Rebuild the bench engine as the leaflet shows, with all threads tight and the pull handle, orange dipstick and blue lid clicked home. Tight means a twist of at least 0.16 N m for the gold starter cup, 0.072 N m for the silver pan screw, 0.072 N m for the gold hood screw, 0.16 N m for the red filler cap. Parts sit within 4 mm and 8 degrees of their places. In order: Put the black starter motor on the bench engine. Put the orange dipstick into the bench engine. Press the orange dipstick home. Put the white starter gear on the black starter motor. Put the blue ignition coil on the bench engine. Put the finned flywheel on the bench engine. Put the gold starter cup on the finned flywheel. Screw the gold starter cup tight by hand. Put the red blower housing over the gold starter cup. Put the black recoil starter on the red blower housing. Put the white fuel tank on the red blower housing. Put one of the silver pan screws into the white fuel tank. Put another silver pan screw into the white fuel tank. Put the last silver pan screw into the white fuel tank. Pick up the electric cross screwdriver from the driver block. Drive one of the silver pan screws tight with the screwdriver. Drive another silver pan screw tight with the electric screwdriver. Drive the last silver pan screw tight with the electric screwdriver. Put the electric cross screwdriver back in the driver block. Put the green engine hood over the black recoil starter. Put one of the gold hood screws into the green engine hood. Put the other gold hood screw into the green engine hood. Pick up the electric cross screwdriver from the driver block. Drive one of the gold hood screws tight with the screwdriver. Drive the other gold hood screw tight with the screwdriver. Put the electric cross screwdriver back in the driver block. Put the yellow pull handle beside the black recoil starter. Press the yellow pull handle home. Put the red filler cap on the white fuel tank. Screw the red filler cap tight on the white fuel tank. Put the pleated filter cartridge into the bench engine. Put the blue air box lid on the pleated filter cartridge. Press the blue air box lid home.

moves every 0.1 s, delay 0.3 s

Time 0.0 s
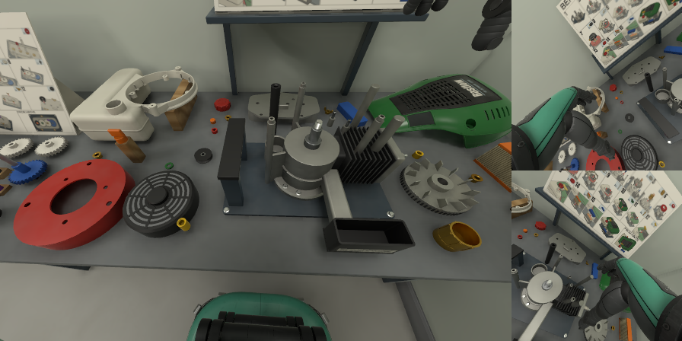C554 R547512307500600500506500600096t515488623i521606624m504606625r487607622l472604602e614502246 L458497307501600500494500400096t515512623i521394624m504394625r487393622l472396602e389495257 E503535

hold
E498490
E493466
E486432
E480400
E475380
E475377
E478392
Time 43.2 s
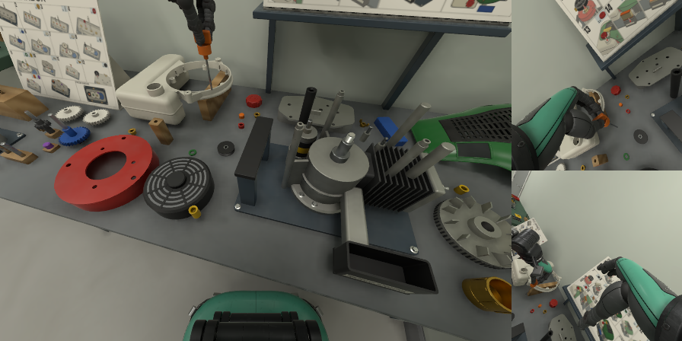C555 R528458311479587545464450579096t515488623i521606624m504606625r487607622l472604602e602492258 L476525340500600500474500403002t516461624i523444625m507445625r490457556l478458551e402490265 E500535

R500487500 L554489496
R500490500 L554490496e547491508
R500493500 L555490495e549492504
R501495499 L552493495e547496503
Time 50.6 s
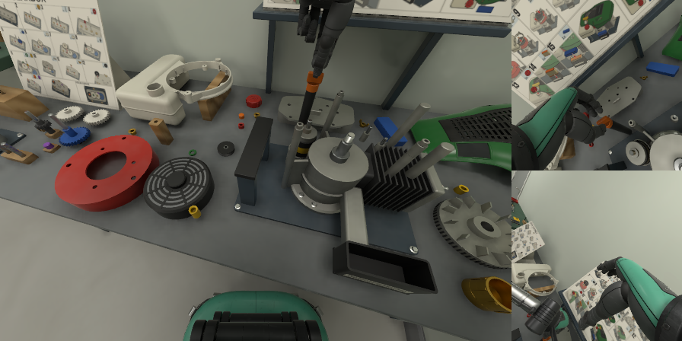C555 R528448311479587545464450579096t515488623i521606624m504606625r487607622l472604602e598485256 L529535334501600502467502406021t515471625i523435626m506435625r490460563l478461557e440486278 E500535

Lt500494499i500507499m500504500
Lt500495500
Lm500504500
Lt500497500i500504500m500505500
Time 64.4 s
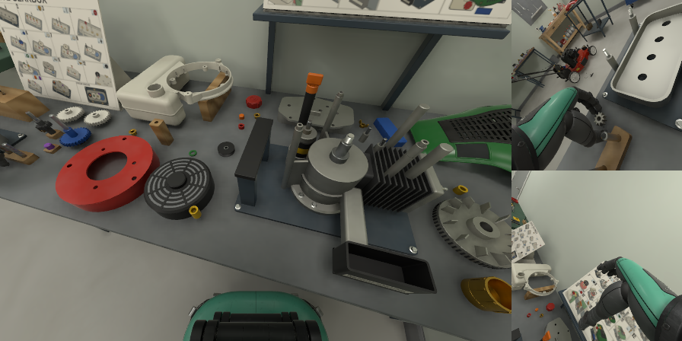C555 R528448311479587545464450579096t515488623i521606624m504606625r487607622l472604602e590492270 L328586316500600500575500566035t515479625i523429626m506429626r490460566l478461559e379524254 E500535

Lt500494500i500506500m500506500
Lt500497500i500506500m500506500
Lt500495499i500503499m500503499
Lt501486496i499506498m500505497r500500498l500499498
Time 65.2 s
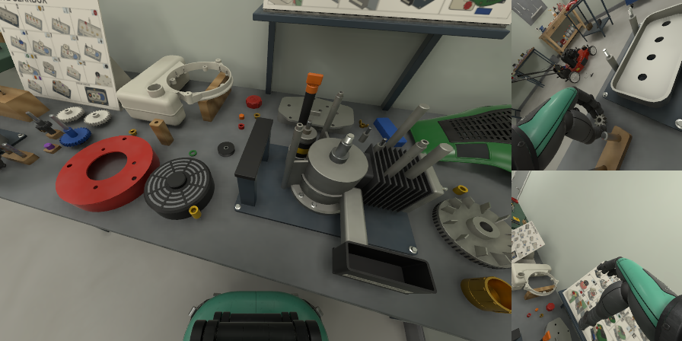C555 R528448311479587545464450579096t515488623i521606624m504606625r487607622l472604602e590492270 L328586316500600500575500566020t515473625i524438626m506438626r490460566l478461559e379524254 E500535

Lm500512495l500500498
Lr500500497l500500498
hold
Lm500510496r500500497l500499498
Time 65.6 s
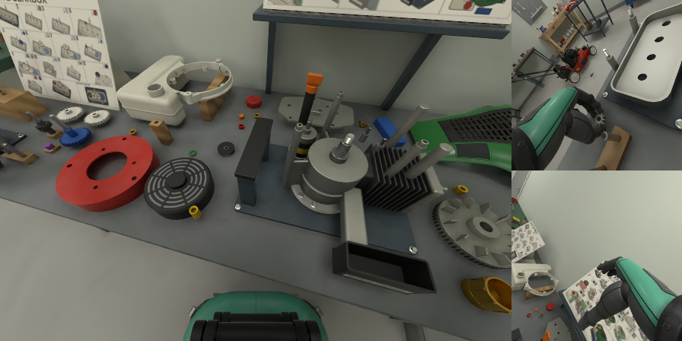C555 R528448311479587545464450579096t515488623i521606624m504606625r487607622l472604602e590492270 L328586316500600500575500566017t515470624i524438625m506438625r490460561l479460555e379524254 E500535

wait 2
L500489500r499499499l500499499
L501478500
L504467504500502500500
L509461509500506500500i497512496r500499499l500500499
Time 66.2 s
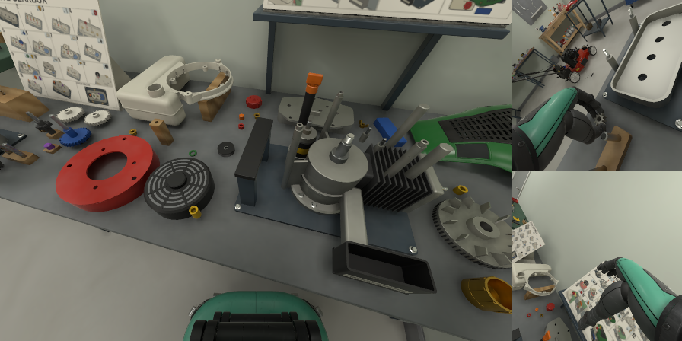C555 R528448311479587545464450579096t515488623i521606624m504606625r487607622l472604602e590492270 L328586316500600500575500566017t515470624i525438625m506438625r491460558l479459552e379524254 E500535

L519460517500511500500
L528464522500515500500
L537470523500517500500r500498499e501487499
L542475520500517500500e503486498
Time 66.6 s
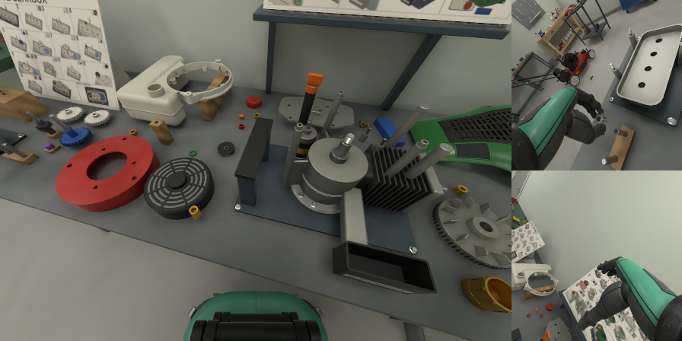C555 R528448311479587545464450579096t515488623i521606624m504606625r487607622l472604602e590492270 L331572318500600500579500562017t515470624i524438625m506438625r490459557l478458551e379521253 E500535

L546480516500516500500e501489497
L548486513499516500500
L550489512500517499500
L552492509500517499500
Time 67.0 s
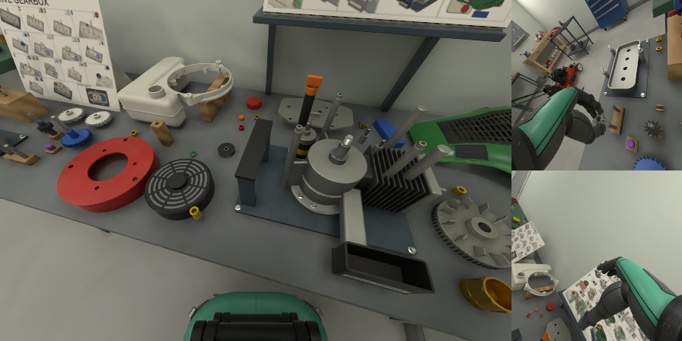C555 R528449311479587545464450579096t515488623i521606624m504606625r487607622l472604602e590492270 L345561327500600500590500543017t515470624i524438625m506438625r490457556l478458551e379516253 E500535

L552494506500517499500
L553495505500517499500e502495501
L553497504500517499500e503493502
L553497503500517499500e505493506
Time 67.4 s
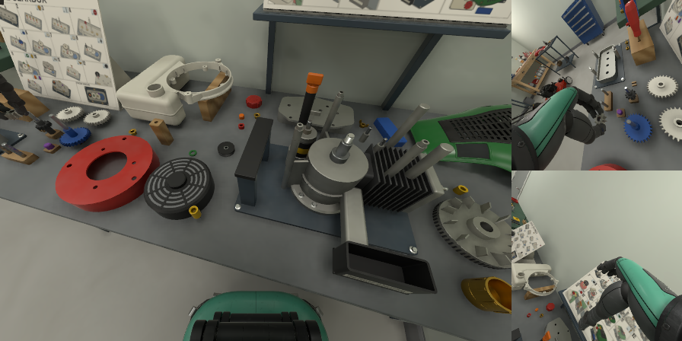C555 R528448311479587545464450579096t515488623i521606624m504606625r487607622l472604602e590491270 L369555331499600500599501517017t515470624i524438625m506438625r490457556l478458551e379513252 E500535

L553497502500517499500e506494508
L553497501500517499500e507494509
L553497500500517499500e509491510
L553497500500516500500
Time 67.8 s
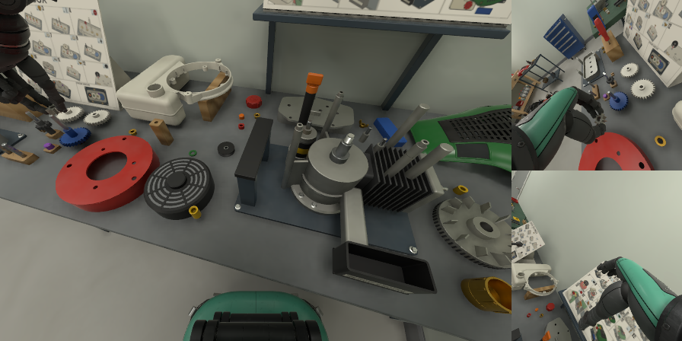C555 R528448311479587545464450579096t515488623i521606624m504606625r487607622l472604602e590491269 L388554333499600500600501495017t515470624i524438625m506438625r490457556l478458551e381511253 E500535

L553495499500516500500
L553494498500517499500
L552493498500517499500
L552492498499517499500e517487514
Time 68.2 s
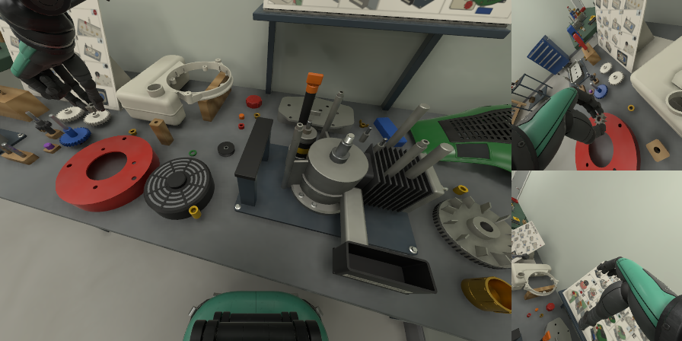C555 R528448311479587545464450579096t515488623i521606624m504606625r487607622l472604602e590491270 L414553333499600500595501468017t515470624i524438625m506438625r490457556l478458551e384508257 E500535

L552490498499517500500e519485514
L552487497500517500500e519486513
L551485497500517499500e520488513
L549483497500517499500e521488512
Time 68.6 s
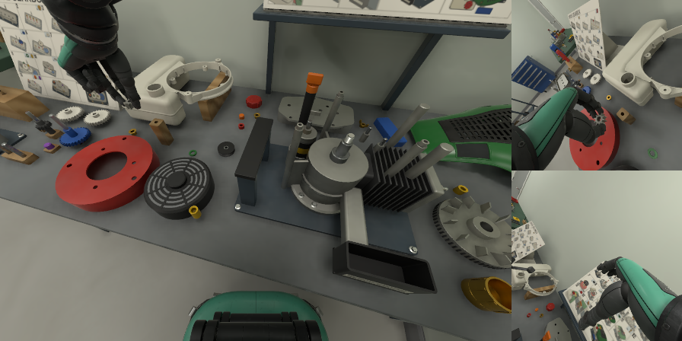C555 R528448311479587545464450579096t515488623i521606624m504606625r487607622l472604602e590491270 L433550332499600500586501448017t515470624i524438625m506438625r490457556l478458551e390504263 E500535

L544482497500515499500e519489510
L538482498500513499500e519490509
L528487499500510499500
L517492499500506500500
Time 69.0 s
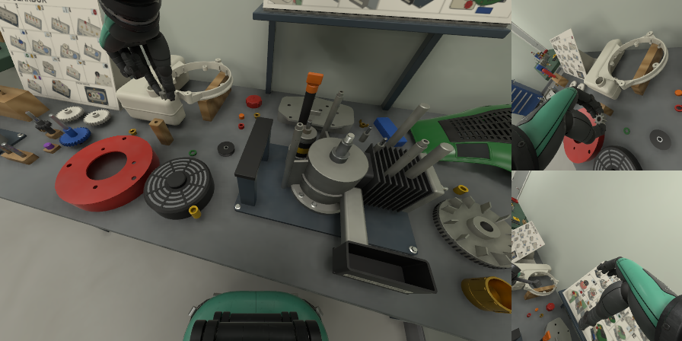C555 R528448311479587545464450579096t515488623i521606624m504606625r487607622l472604602e590491269 L457543330499600500568501427017t515470624i524438625m506438625r490457556l478458551e399498268 E500535

L507496499500503500500
hold
hold
B500499499
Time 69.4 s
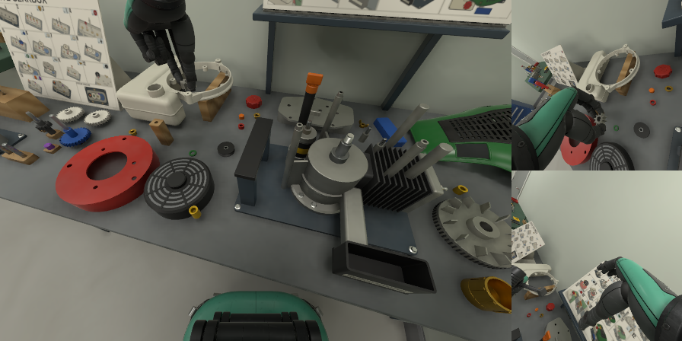C555 R528448311479587545464450579096t515488623i521606624m504606625r487607622l472604602e590492270 L467539330499600500559500419017t515470624i524438625m506438625r490457556l478458551e405495272 E500535

B497493490
B491483473
B484472455
B479464443
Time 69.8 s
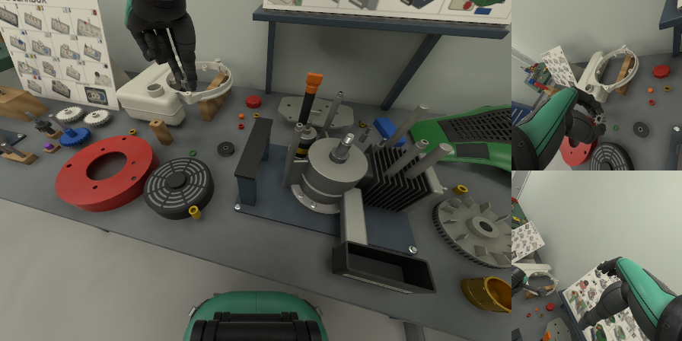C555 R528448311479587545464450579096t515488623i521606624m504606625r487607622l472604602e590492270 L468539330500600500558500418017t515470624i524438625m506438625r490457556l478458551e405495271 E500535

B478460439
B479463443
B483471454
B490482470
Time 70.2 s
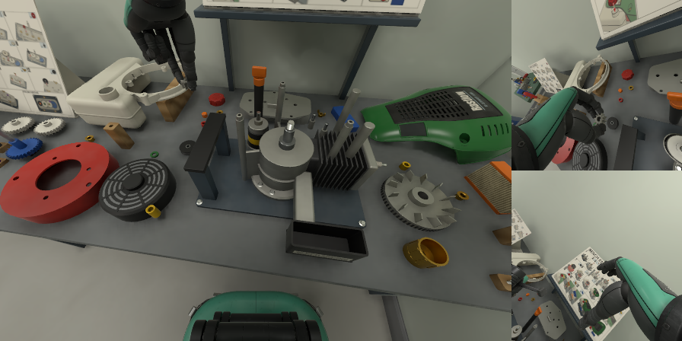C555 R528448311479587545464450579096t515488623i521606624m504606625r487607622l472604602e586491273 L468539330500600500558500418017t515470624i524438625m506438625r490457556l478458551e401495270 E500536

hold
hold
L496502503500500499500
hold
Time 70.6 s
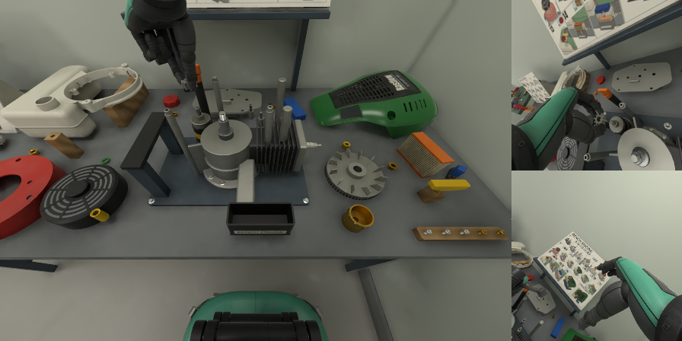C554 R528448311478586546464450578096t515488623i521606624m504606625r487607622l472604602e588492271 L468538330499600500558501419017t515470624i524438625m506438625r490457556l478458551e404495272 E500535

hold
hold
hold
hold
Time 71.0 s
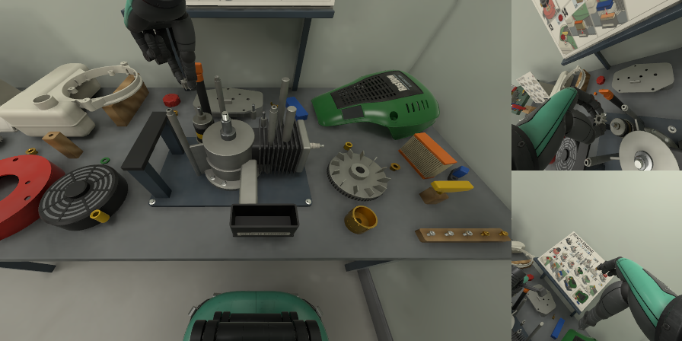C555 R528448311479587545464450579096t515488623i521606624m504606625r487607622l472604602e590491269 L468539330500600500558500419017t515470624i524438625m506438625r490457556l478458551e406495271 E500536

hold
Lt503480494i497513496
hold
L501505500
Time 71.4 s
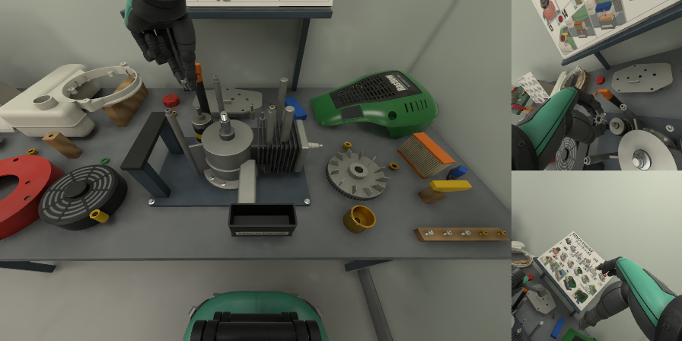C555 R528448311479587545464450579096t515488623i521606624m504606625r487607622l472604602e590492269 L468539330500600500558500419017t515470624i524438625m506438625r490457556l478458551e406495271 E500535

L501512500
L501518500
L500519500
L500514500
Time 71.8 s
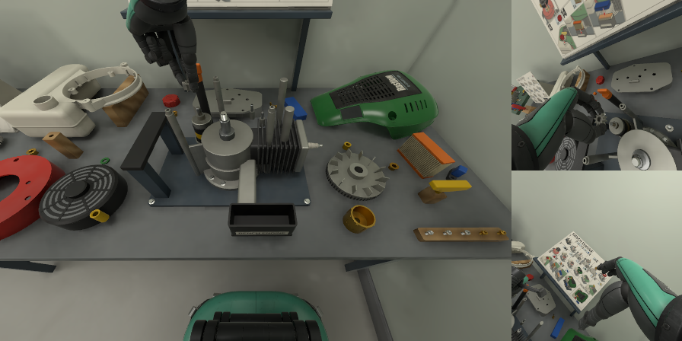C555 R528448311479587545464450579096t515488623i521606624m504606625r487607622l472604602e590492270 L468539330500600500558500419017t516470624i524438626m506439625r490457556l478458551e405495272 E500535

L500506500t501479493m500509496
hold
hold
hold
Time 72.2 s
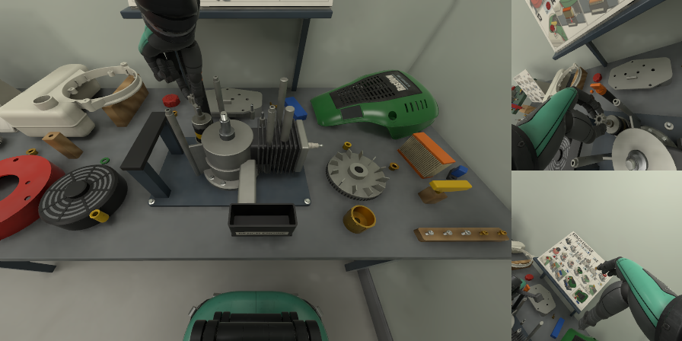C555 R528448311479587545464450579096t515488623i521606624m504606625r487607622l472604602e590492270 L468547330500600500558500419017t516470624i524438626m506439625r490457556l478458551e405498273 E500535

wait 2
L500500499500501500500
L500502499
L501504499501502499500
L501505499
L500505499501501499500
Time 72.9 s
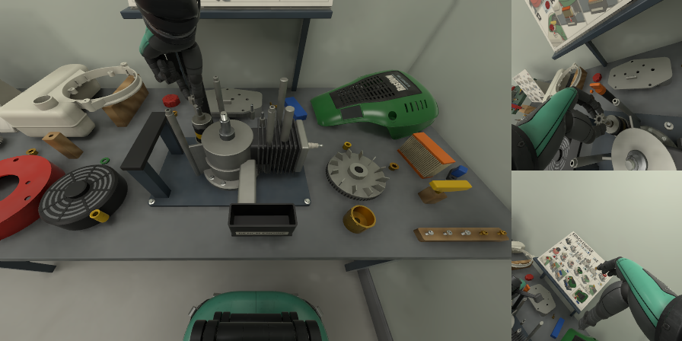C555 R528448311479587545464450579096t515488623i521606624m504606625r487607622l472604602e590492270 L468547330500600500558500418017t516470624i524438626m506439625r490457556l478458551e405498273 E500535

L500505500
L500505500
L500505500
L500506500
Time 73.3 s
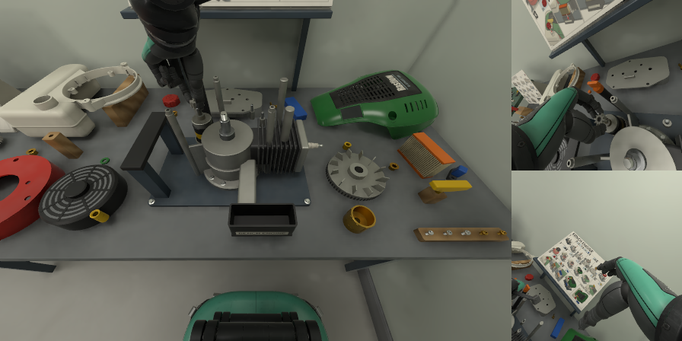C555 R528448311479587545464450579096t515488623i521606624m504606625r487607622l472604602e590492270 L469549330501600501556500417017t516470624i524438626m506439625r490457556l478458551e404499273 E500535

L500506499
L500505499
L501505500e501498500
L501505500
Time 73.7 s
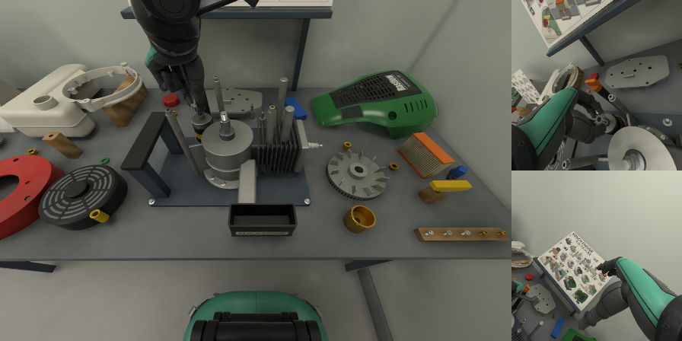C555 R528448311479587545464450579096t515488623i521606624m504606625r487607622l472604602e590492270 L468551330501600501556501417017t516470624i524438626m506439625r490457556l478458551e404500273 E500535

L500504499
L500503499
hold
hold
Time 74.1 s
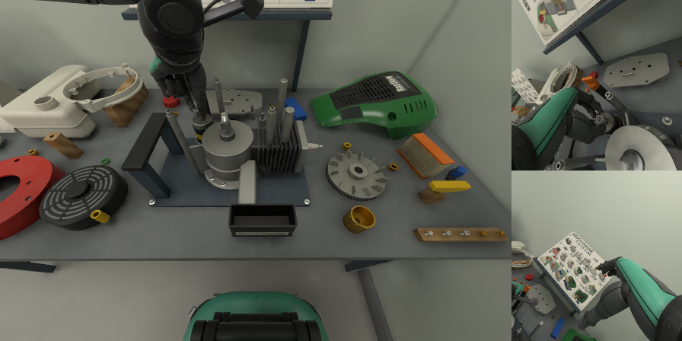C555 R528449311479587545464450579096t515488623i521606624m504606625r487607622l472604602e590492270 L469554330501600501556501417017t516470624i524438626m506439625r490457556l478458551e404500274 E500535

Lt500480494m500508497
L501500500500501500500t500490497i499506498m500504498
Lt501500500i500499500m500501500
Lt501501500m500499500
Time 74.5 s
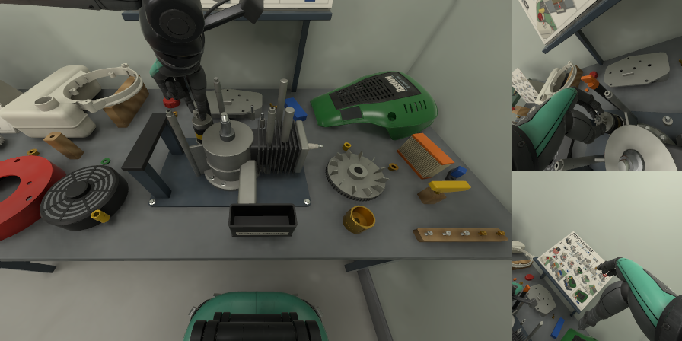C555 R528449311479587545464450579096t515488623i521606624m504606625r487607622l472604602e590492270 L468555330501600501556501417017t516470624i524438626m506439625r490457556l478458551e404501274 E500535

L500500499t501502500i500499500m500499500
Lt500502500i499499500m500498500
L500499500t500503500i499497500m500497500
L500493500t500508500i499490499m500490499r500501502l500501501
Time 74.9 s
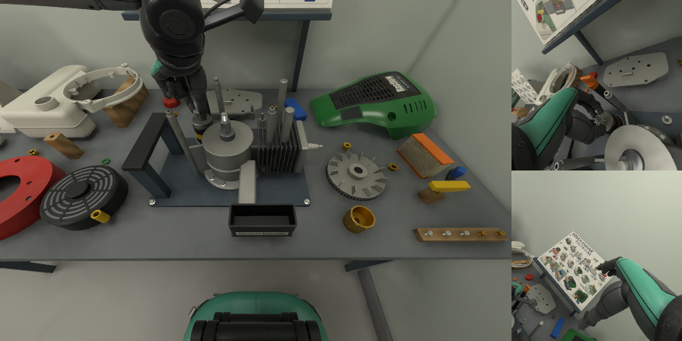C555 R528449311479587545464450579096t515488623i521606624m504606625r487607622l472604602e590492270 L469555330501600501555501417020t515472625i525436626m506437626r490457556l478458551e404501274 E500535

L500486500i499488499m501488499r500502506l501502505
L500477500i500491500m501491500r500502504l500501504
L500472500i500498500m500497500r500502507l501501506
L500477499m500501500
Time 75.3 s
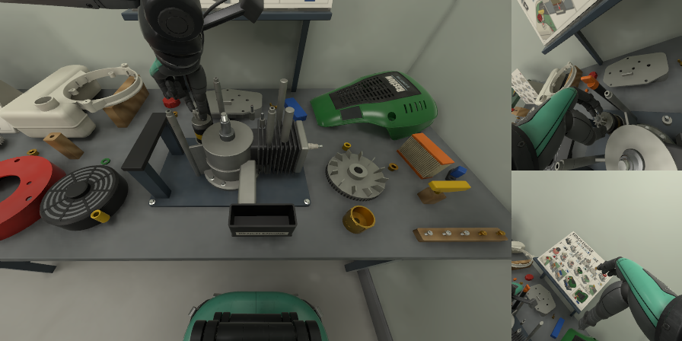C555 R528449311479587545464450579096t515488623i521606624m504606625r487607622l472604602e590492270 L469555330501600501555501417025t515474625i524433626m506434626r490457556l478458551e403501274 E500535

L500485499r500501505l501501504
L500493500l500500502
hold
hold
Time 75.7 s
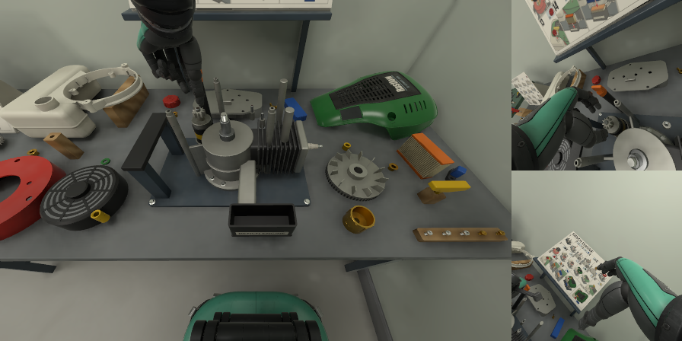C555 R528449311479587545464450579096t515488623i521606624m504606625r487607622l472604602e590492270 L469545330501600502555501417041t515480624i524424625m506424625r490460563l478460556e404498272 E500535

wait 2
Ri501500500r500492501l500498501
Ri502500500m501500500r500462496l502480507
Rm502500500r502437471l505448498
Ri502500500m502500500r502446450l507438471
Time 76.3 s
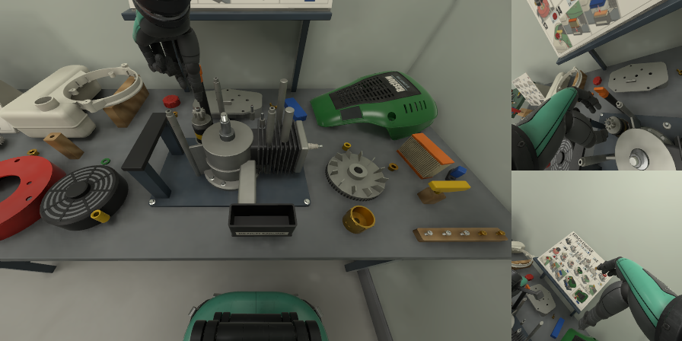C555 R528449311479587545464450579096t515488623i521606624m504606625r487607622l472604602e590492270 L469542330501600501555501417041t515481624i524425625m506425625r490460566l478461559e404497272 E500535

Rr502472451l505458452
Rr501495472
Rl501499484
Rr500501497l501500498
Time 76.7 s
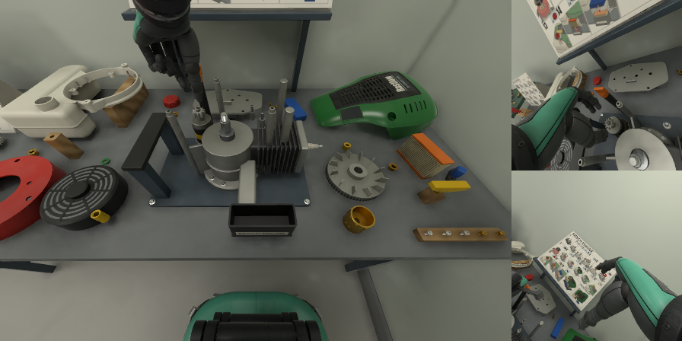C555 R528449311479587545464450579096t515488623i523605624m506606625r489541584l478543590e590492270 L469542330501600501555501417041t515481624i524425625m506425625r490460566l478461559e404497272 E500535

Rr500500498l501500498
Rl500500498
hold
Rl500500499
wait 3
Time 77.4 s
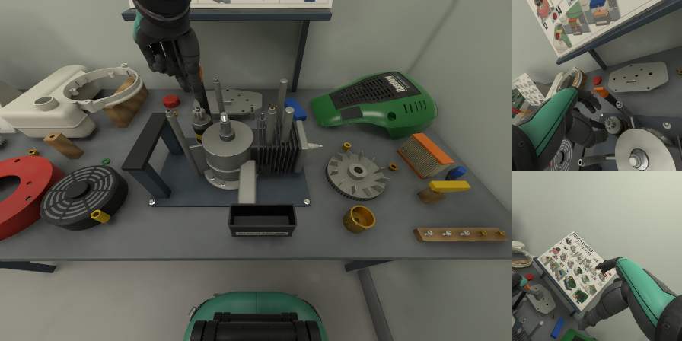C555 R528449311479587545464450579096t515488623i524605624m506606625r490540566l479538561e590492270 L469542330501600501555501417041t515481624i524425625m506425625r490460566l478461559e404497272 E500535

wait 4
B500504500
B500516500
B501532500
B501544501
B501547501
B500542501
B500529500
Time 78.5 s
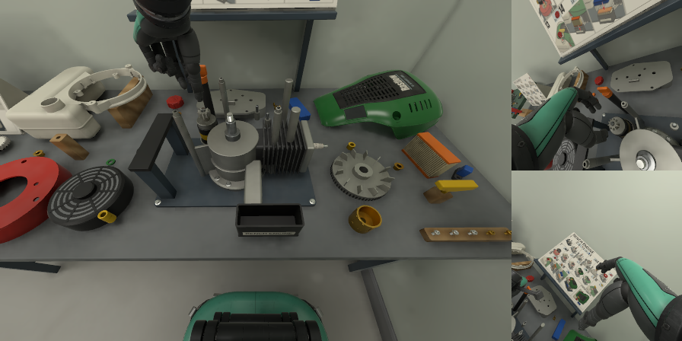C555 R528449311478586545464450579096t515488623i524605624m506606625r490540566l479539560e588492270 L468542330500600501555501417041t515481624i524425625m506425625r490460566l478461559e402497272 E500535

hold
hold
hold
hold
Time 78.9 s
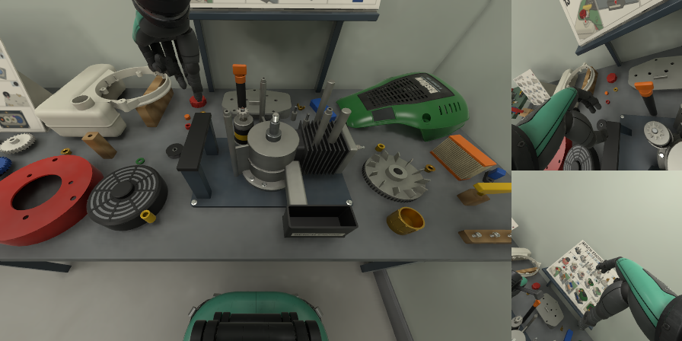C555 R527449311480587545463450579096t515488623i524605624m506606625r490540566l479539560e592492270 L469543330502600501555500417041t515481624i524425625m506425625r490460566l478461559e405497272 E500536

hold
hold
hold
hold
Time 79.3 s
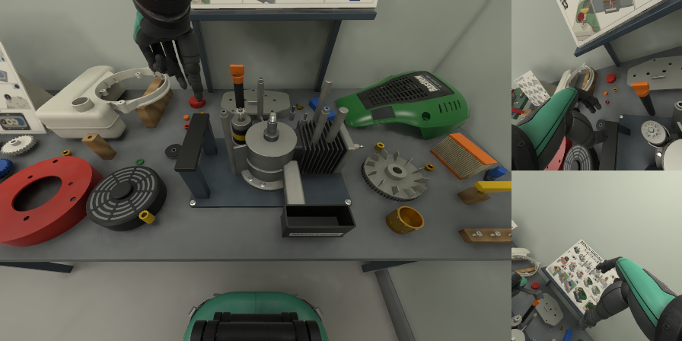C555 R528449311479587545464450579096t515488623i524605624m506606625r490540566l479539560e589492270 L469542330501600501555501417041t515481624i524425625m506425625r490460566l478461559e403497272 E500535

hold
hold
R501500499i500498501
R510503498499499498500t500506501i500491501m500494500e509501494
